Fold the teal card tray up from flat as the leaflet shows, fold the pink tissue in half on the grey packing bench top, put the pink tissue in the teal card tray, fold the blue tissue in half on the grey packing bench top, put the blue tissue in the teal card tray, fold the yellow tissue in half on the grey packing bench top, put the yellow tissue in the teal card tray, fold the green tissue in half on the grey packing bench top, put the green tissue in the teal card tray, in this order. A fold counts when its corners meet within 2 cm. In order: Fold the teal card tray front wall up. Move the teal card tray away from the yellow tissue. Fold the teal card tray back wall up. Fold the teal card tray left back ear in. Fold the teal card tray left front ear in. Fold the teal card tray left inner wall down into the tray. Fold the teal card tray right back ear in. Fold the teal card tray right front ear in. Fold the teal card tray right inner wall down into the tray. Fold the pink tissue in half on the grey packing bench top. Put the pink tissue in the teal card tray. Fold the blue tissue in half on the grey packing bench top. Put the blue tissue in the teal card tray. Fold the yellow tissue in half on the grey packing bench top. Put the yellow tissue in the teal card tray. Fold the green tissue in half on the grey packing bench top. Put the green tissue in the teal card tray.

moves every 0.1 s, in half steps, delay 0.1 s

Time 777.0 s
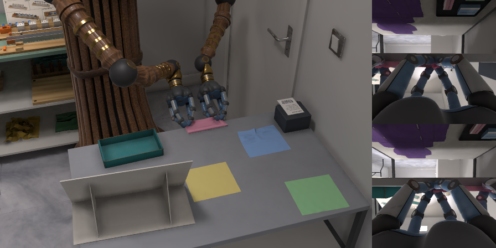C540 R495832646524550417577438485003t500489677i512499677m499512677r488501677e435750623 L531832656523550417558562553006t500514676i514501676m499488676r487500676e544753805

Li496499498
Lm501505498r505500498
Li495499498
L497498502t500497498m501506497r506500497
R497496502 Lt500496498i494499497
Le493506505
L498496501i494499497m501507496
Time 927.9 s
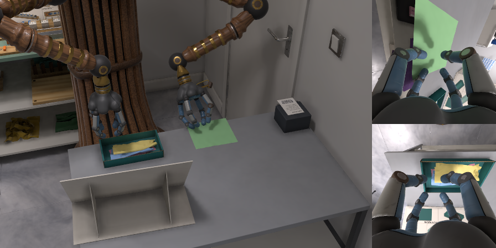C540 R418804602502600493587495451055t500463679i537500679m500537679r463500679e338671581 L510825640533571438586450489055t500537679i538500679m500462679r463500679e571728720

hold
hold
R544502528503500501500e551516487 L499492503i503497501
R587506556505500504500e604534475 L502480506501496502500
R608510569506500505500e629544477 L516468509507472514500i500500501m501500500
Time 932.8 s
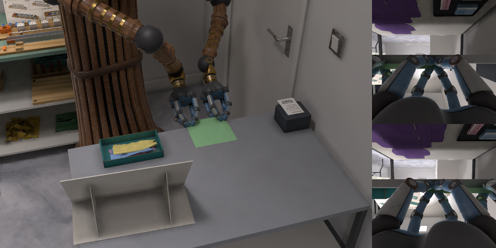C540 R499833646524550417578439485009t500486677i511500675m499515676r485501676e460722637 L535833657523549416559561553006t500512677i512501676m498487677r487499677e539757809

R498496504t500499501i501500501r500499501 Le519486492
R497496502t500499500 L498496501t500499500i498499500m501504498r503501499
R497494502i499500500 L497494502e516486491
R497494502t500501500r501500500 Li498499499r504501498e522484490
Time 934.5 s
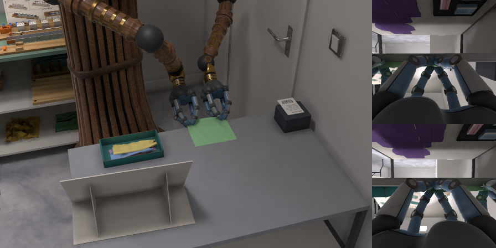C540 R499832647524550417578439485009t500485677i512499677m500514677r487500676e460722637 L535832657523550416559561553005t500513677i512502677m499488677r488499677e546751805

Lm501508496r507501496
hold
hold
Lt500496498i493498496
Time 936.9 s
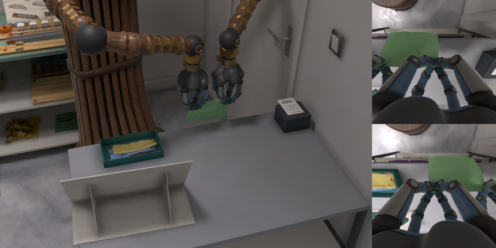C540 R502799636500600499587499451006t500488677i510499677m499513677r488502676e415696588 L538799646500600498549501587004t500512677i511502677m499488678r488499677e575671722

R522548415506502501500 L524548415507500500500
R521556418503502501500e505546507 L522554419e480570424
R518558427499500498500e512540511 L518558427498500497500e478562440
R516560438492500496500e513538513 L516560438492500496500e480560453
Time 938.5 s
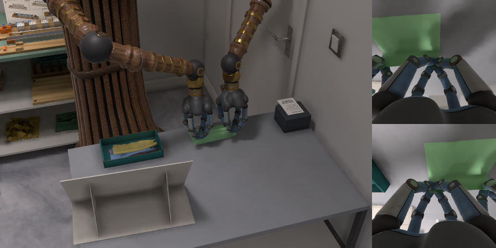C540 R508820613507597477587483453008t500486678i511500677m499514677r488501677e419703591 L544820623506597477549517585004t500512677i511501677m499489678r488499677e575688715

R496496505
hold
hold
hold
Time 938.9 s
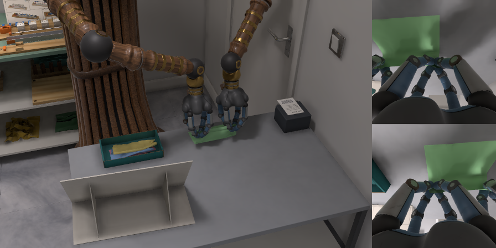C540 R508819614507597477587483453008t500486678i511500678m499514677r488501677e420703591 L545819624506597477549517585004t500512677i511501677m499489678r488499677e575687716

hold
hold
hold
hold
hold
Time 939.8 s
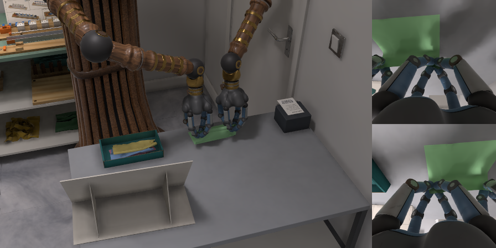C540 R508819614507597477587483453008t500486678i511500678m499514677r488501677e420703591 L544819624506597477549517585004t500512677i511502677m499489678r488499677e575687716

hold
hold
hold
hold
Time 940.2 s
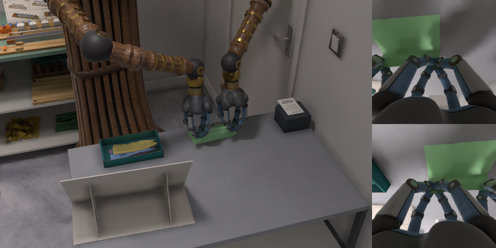C540 R508819614507597477587483453008t500486678i511500678m499514677r488501677e420703591 L544819624506597477549517585004t500512677i511502677m499489678r488499677e575687716

R492498517485496496500e520490511 L493498522487496495500
R487496533473490492500e535480519 L488496542473492489500e524552585
R485494545466488489500i496500498m501496498r502499499 L485496552466490489500e524594624
R483498543463494489500t500504498i495500497m501495497r504499498 L483500550463494489500e512628645
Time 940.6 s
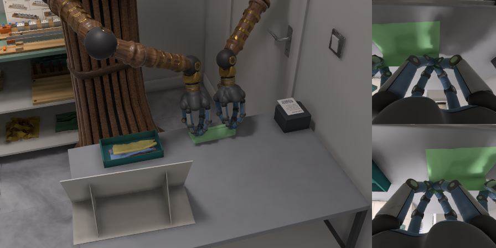C540 R507819618512593465588474460008t500486678i511500678m499514677r488501677e423700593 L543819629512593465547525585004t500512677i511502677m499489678r488499677e578692725

R484506540462498487500i494500497m501494497r505499498 L482506544462498487500e492646651
R484514537462500487500t500506497i492501496m501492496r506499497 L482510541459498487500
R483518536461500486500i491501495m501491496r507499496 L483516539458498485500
R483520536461500486500t500506496m501491495r508499495 L481520540460500484500
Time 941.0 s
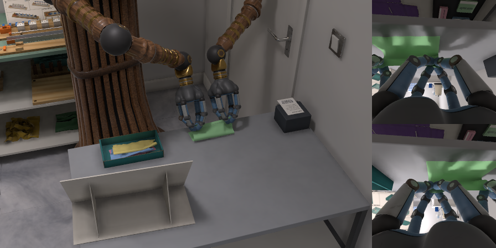C540 R505820626521578441585456471007t500487678i510499677m499513677r488501677e434703601 L541820638520579441548544576004t500512677i511502677m499489678r488499677e577719756

R485524535462500487500i491501495m501491495e565552574 L483522539461500486500
R487526531462502487500t500506497 L486524536461500486500
R488524525469502490500 L489524530468500488500e414590598
R490520517478500493500 L489520520477500491500e440556558
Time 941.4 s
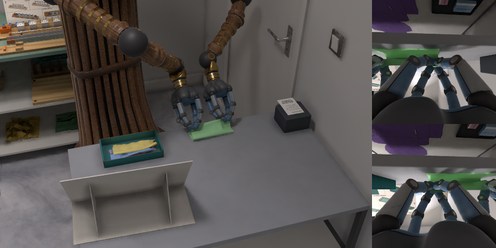C540 R503824631527559424580443484006t500487678i510498677m499513677r489501676e447714615 L538824644526560424553557563004t500512677i511502677m499489678r488499677e562744785

R493512507488500496500t500505497i493502496m501493496r506499497 L492514510488500496500e468528527
Rt500503498i496502498m501496498r502498499 Le486510512
R498500501t500502499i498501499m501497499r501498500 L497500502499500498500
Rm501497499
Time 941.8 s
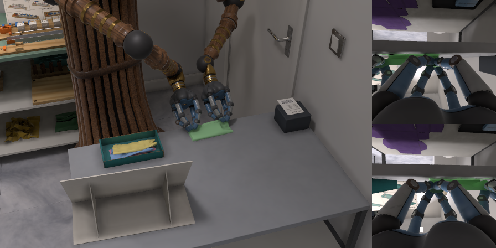C540 R502827633529550418578439490007t500487678i510499678m499513677r488501677e451720622 L537826647528550418555561557004t500512677i511502677m500489678r488499677e553752793

Ri497501498
Rr502499499
hold
R498500497 L498500497i492498495
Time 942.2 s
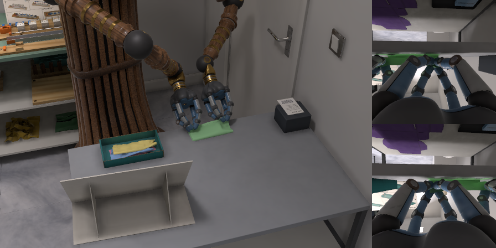C540 R502827634529550418579439490008t500486678i511499678m500514678r488501677e451720622 L537826647529550418555561557004t500512677i511502677m500489678r488499677e553752794

hold
L499500498
hold
hold
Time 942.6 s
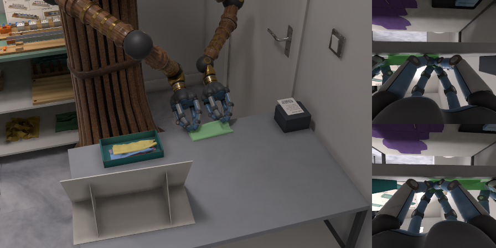C540 R502827633529550418579439490008t500486678i511499678m500514678r488501677e451720622 L537827646529550418555561557004t500512677i511502677m499489678r488499677e553752793

hold
R497496499 L498496501
R499492498t500497499i502501499m500502499r496499500 L498492501t500501499i499498498m501502497r502501498
R497492499t500486501i515501501m500514501r485499502 L498492501t500514501i514498501m501487500r487501501
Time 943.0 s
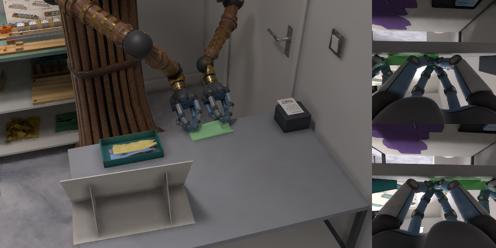C540 R502826633529550418579439490008t500486678i511499678m500514678r488501677e451720622 L537827646529550418555561557004t500512677i511502677m500489678r488499677e553752793

R495494503t500481501i524501501m500522501r477499502 L497494502t500517501i524498502m500476502r477501502
R495496511t500481501i523500502m500520502r479500502 L494496509t500521502i524499502m500476502r477500502
R492496517i514500501 L491496518
R486498526i510499501 L489498527i511501502r493500501
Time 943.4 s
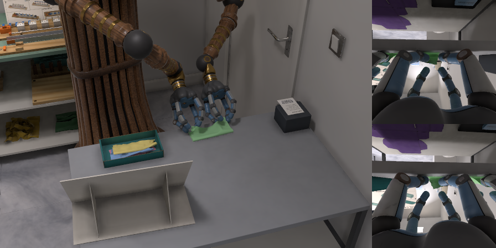C540 R502825634529550418578439490049t500466679i530502678m500534679r466500679e451719622 L537825648529550418555561557047t500533678i530498677m500467678r467500678e553751794

R485500532503500501500i509498501r498500500 L489498530503500501500i509502502
R486494529513500505500i508497502e496490491 L489492527513500505500t500502500
R489486520527500511500t500497500e483464465 L493486522528500510500i504502501
R495482506538500513500t500499501i501499501 L497482507538500513500i500501501
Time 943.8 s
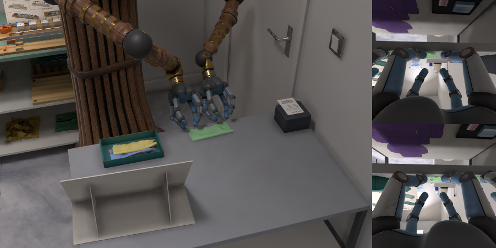C540 R499824640527557422580442486054t500463679i539500679m500537679r463500679e451719622 L535825654527556422553559561055t500537678i540500679m500463679r463500679e554747797

R498482497542500515500t500500501i498500500 L498480497542500515500i498500500
R499480491542500515500t500501500 L499478491545500515500e585376366
R500480490543500514500e438460434 L500480490543500514500i498500500e571372359
R503482486543500514500i499500500e435466438 L501482484542500515500e550374357
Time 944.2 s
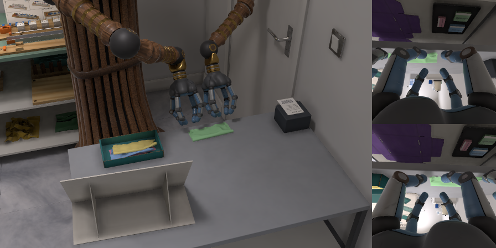C540 R499822640521577439585455472055t500463679i539500679m500537679r463500679e441710608 L535822654521577440548545575055t500537678i539500679m500463679r463500679e573724775

R503484483542500515500e435476445 L505484482542500515500i499500500e531380362
R505488482542500515500e437486451 L504484481543502514500e514386362
R505492479542500515500e444496461 L503488476543500514500e505406366
R506496477541502518500 L505494472544498511500e493456388
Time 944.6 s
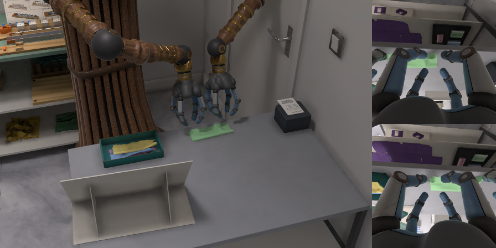C540 R499820637510595469589478460055t500463679i538500679m500537679r463500679e428705596 L536820652511595470545522587055t500537678i537500679m500463679r463500679e580700747

R509500477542502519500 L507498471546500510500e489506410
R512502475546502522500 L507500468551500511500e483526400
R510502479544500518500 L502502472547498512500e478520397
R504498485526500509500 L498498482526500506500
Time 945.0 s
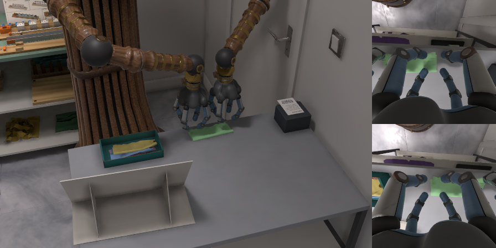C540 R501820633494600501590506456055t500463679i538500679m500537679r463500679e419708591 L538820646503600504543495590055t500537678i537500679m500463679r463500679e578697726

L497496495508500502500
R496496505
hold
hold
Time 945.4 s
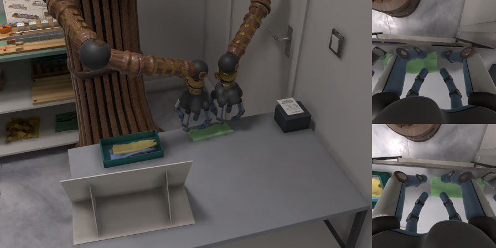C540 R501820633492599508590511457055t500463679i538500679m500537679r463500679e417711591 L538820645501599512543489590055t500537678i537500679m500463679r463500679e576697718

hold
R498502497 L496500498
R498502497 L497500499
hold
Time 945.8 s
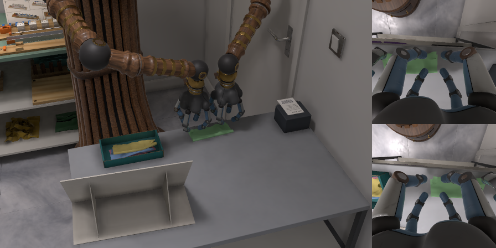C540 R501820632492599508590511457055t500463679i538500679m500537679r463500679e417711591 L538820645501599512543489590055t500537678i537500679m500463679r463500679e576697718

hold
hold
R495524506 L496526505
R494548509500498500500 L494550509500498500500
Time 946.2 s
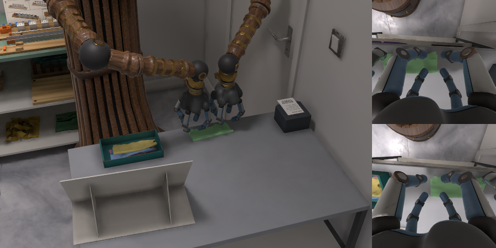C540 R502821632492599508590511457055t500463679i538500679m500537679r463500679e417711591 L538821645501599511543489590055t500537678i537500679m500463679r463500679e576697718

R496542508 L495542506
R498518501 L498520504
R497506502
Lm500500501
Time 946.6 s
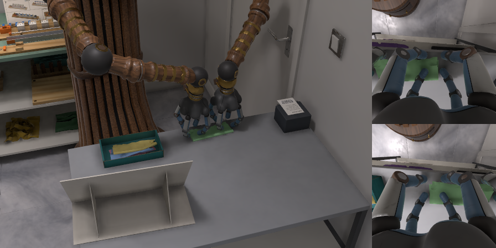C540 R501828633492599508590511458054t500463679i538500679m500537679r463500679e418716592 L538829646501599512542489590055t500537678i537500679m500463678r463500679e576703718

R495500506 L498500504
R494500509 L496500508
R491500516500502500500m501502500 L495500513500502500500m500499501e500498500
R490500521500504500500 L492500517500504500500e501494502
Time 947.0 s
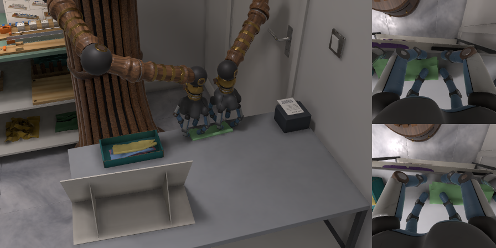C540 R501829635492599508590510457054t500463679i538500679m500536679r463500679e418717592 L537829647501599511542490590054t500537678i537500679m500464678r463500679e576704719

R490500524501504502500 L492500520502504499500m500498501
R491500526501504502500e508498504 L492500520502504499500
R491500526500504500500m500501501 L492500520502506499500
R490500524500504500500 L492500520
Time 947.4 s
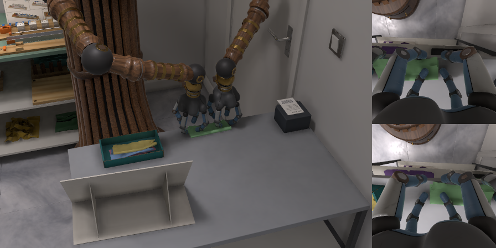C540 R499829640492599508588511455055t500463679i538500679m500537678r463500679e418716592 L536829651501599511545490589055t500537678i537500679m500463679r463500679e576702720

R488500525501504502500 L492500520502504499500
R490500524501504502500 L492500520500504500500
R492500520 L494500516500504500500m501498502
R495500513500502500500 L495500511
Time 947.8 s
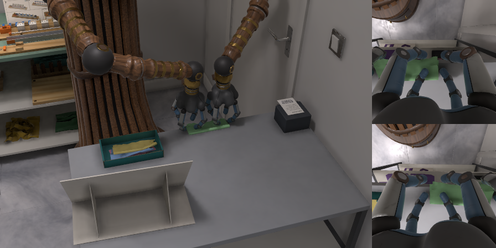C540 R498829644492599509587511452055t500463679i538500679m500537679r463500679e419717593 L535829655502599510548490587055t500537678i537500679m499463679r463500679e577701723

R495500506 Lm502498501
hold
hold
hold
Lm501497501
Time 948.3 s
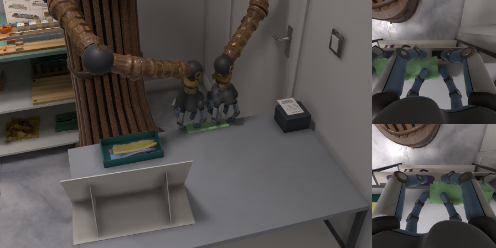C540 R497829646493599508587511451055t500463679i538500679m500538679r463500679e419717593 L535829656502599510548490587055t500537678i537500679m500463679r463500679e577701724

R498502504489500495500m500500501 L499502506489502498500e503498515
R496506508469498487500 L501506512468502495500e510492554
R493508515456498479500 L500506517453502496500
R494508516452498480500 L497508517449502493500e507560634
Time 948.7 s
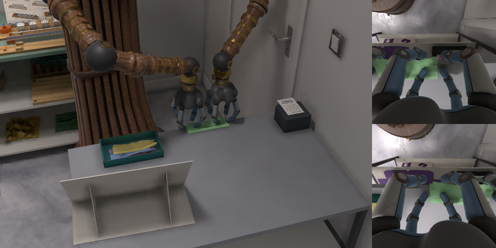C540 R497829646497600498587502451054t500463679i538500679m501536679r463500679e422714594 L535829656504600500549499587055t500537678i537500679m501463679r463500679e579700729

R496510512453500484500m499502501 L495510511452500490500m499500500e494590640
R498512508454500486500m499501500 L495510506452498487500m499501500e479602638
R496512505454500486500 L493510505452500487500e463604637
R495512503455500487500m500499499 L492510503452500487500m500502500e447608638
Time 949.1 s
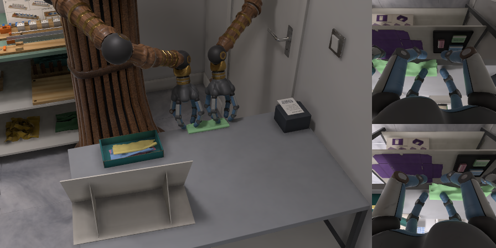C540 R497832647511591461586471457055t500463679i538500679m500538680r463500679e434713603 L536832657511592461550529581057t500537678i537500679m500461680r463500679e578715758

R497512502455500487500 L495510503452500487500e428612639
R498514501452500487500t500501500i498500500m501498500r501500500 L497512502451498485500i499500500m500502500r501500500e409616636
R498512501452500487500t500506500i493500500m500493500r507500500 L497510499454498486500t500495501i493500500m500507500r507500500e394612624
R500508500456500489500t500512500i487500500m500488500r512500500 L496508498457500486500t500489501i488500500m500512500r512500500e390598605
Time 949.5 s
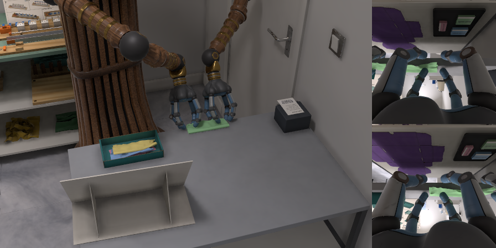C540 R497834646518575436582453468054t500463679i537500679m500537679r463500679e448718617 L536834657518575436553547570055t500537678i537500679m500463680r463500679e564738787

R501506497460500488500t500512500i487500500m500499500r500500499 L496506498460500488500t500488500i487500500m500514499r513500500e398580582
R498504501472500490500t500512500i486500499r497500499 L494502499470500492500t500487499i487500499m500511499r513500499e424556555
R498500504484500494500t500512500i486500499 L494500502482500495500t500487499i486500499m500499498r499500499
R499496503492500498500t500501499i496500498m500492498r507500499 L497498502t500497499i496499498m501505498r505501498e484510511
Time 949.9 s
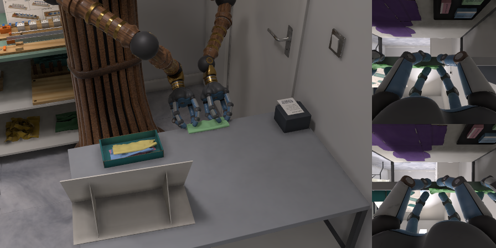C540 R498835646524552418578439484035t500479679i521500680m500533679r466500678e456726632 L535834656523552418558561554027t500522679i524502680m499476680r476499680e545754804

Rt500499499i499500499m500496499r503500500 L498496501t500498498i491498495m500511496r510501496e507494495
R499496503t500504500i497500500m500494500r504500500 L497494499499500498500t500498498i490498495m500514496r514500496e518488490
R499494503t500504501m500492501r507500501 L496496501i494499497m500510497r510500497e516488491
R498494504t500505500m500489500r511500500 L497496502e515488490
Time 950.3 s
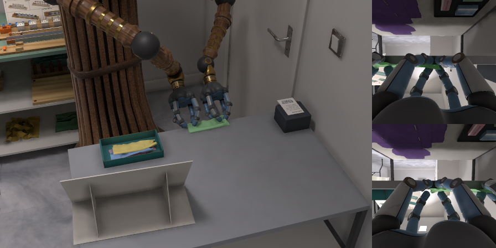C540 R498834646524550417578439486025t500483679i516500679m500528679r470500678e457727634 L535834656523550417559561553014t500517677i515501676m499484677r483499677e544754805

R498494504m500487500r512500500 L497496502i498499499e516488491
Rm500494500r512500500 L497496502e511492495
R498494501m500499499r505500500 L498496504e504496499
R497496502t500501500i498500499m501496498r502500499 L498496504t500501501i500500501m501501500r501500500e501496502
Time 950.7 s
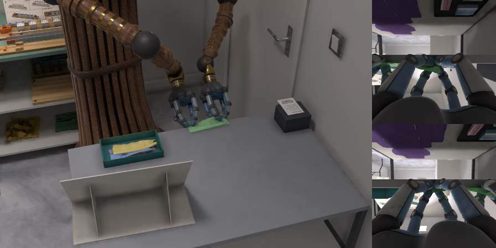C540 R498833647524550417578439486012t500486679i514500679m499518680r482500680e457727634 L534833656523550417559561553010t500516676i513500675m499486676r486500676e547752804

R497496502t500504498i493500497m501492497r505500496 L497496502e503496501
R497496502t500505497i492500496m500491496r505500496 L497494502e509492496
R497496502t500504498m500493497 L497494502t500499500e514488493
R498496501r504499498 Le510492493
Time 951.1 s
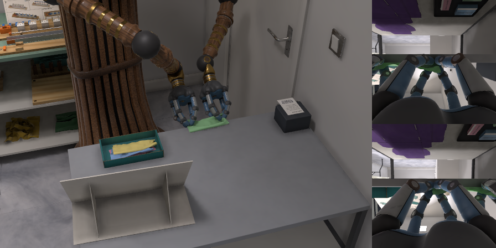C540 R498833647524550417578439486006t500488678i512499678m499513678r486501677e457727634 L534833657524550417558561553011t500517677i514501676m500486677r487500676e547751804

R498496501
Rt500504498m501494497 Li499499500m500502500r501500500
Rr504499498 L498496501
Ri493501497m501493497
Ri493501496m501493496 Lt500499500i498499499m500502499
